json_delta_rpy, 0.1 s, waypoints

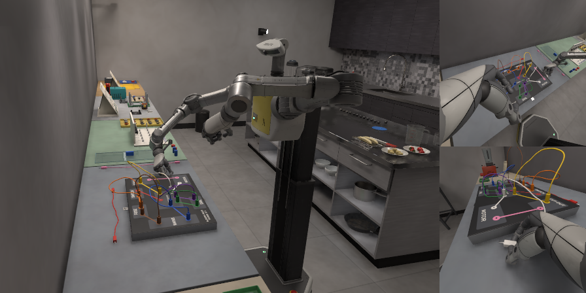R 547 -199 4, -51 34 -79, 56 83 -1, 0, tips 18 40 121, 19 63 123, 7 47 69, -11 45 61. L 465 371 403, -42 -54 -73, -90 29 31, 14, tips 16 -29 122, 18 -72 124, 7 -47 80, -11 -43 71. Base. Camera 841 1479 759, -31 -90 -32, -95 31 4

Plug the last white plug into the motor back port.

{"right": {"position": {"x": -0.4, "y": 7.3, "z": 26.6}, "rotation": {"roll": 0.2, "pitch": -0.5, "yaw": 0.4}, "thumb": {"thumb_x": 3.0, "thumb_y": 28.0, "thumb_z": -14.0}, "index": {"index_x": 6.0, "index_y": -28.0, "index_z": -18.0}, "middle": {"middle_x": 0.0, "middle_y": 1.0, "middle_z": -2.0}, "ring": {"ring_x": 0.0, "ring_y": 2.0, "ring_z": -1.0}}, "left": {"position": {"x": -0.3, "y": 0.1, "z": 0.1}, "rotation": {"roll": 0.2, "pitch": 0.0, "yaw": -0.6}, "thumb": {"thumb_x": -0.1, "thumb_y": -0.2, "thumb_z": 0.0}, "index": {"index_x": -0.2, "index_y": 0.2, "index_z": 0.0}, "middle": {"middle_x": 0.0, "middle_y": -0.1, "middle_z": 0.2}, "ring": {"ring_x": 0.0, "ring_y": 0.0, "ring_z": 0.1}}}
